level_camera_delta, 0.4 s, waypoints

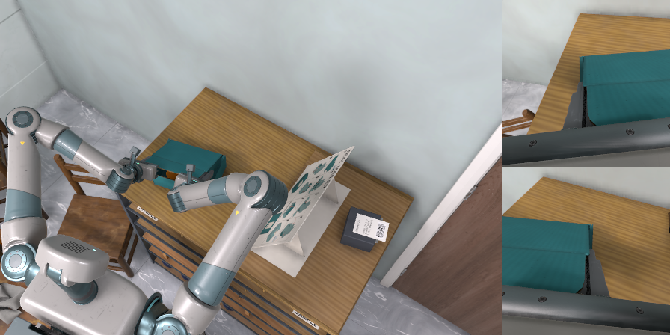R -151 1414 860, 26 62 74, 93 4 -36, 2. L -350 1415 928, 26 63 73, 96 -5 -29, 2. Base. Camera 1544, 0 85 53, 100 0 0

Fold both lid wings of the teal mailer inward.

R500460510473501510524 L500460510474499509522 B500500500
